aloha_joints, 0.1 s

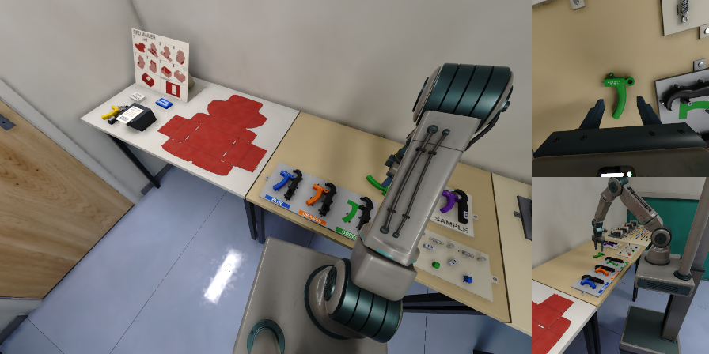R joints 6 43 -18 102 19 37 75, 548 -176 888, 0 -1 -100, -94 34 0, 58. Torso joints 564. Base. Camera -9 170 1563, 53 16 -84, 29 -96 0
[0.103, 0.755, -0.319, 1.785, 0.340, 0.651, 1.302, 0.53, 0.564, 0.000, 0.000, 0.000]

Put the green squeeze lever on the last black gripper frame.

[0.105, 0.765, -0.314, 1.787, 0.344, 0.638, 1.300, 0.33, 0.564, 0.000, 0.000, 0.000]
